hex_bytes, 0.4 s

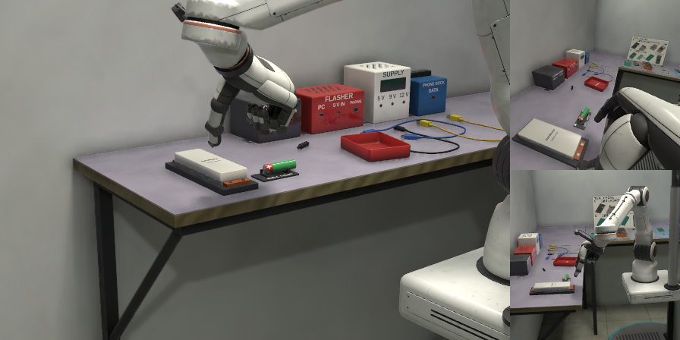R -24 350 1462, -24 88 41, 83 -4 56, 58, tips 22 13 177, 22 121 178, 9 62 105, -14 57 94, -30 55 85. Camera 471, 0 28 96, 100 0 0

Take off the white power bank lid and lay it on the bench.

8B68298AB7FC71B873931800800800800800800800800800800800800800800800
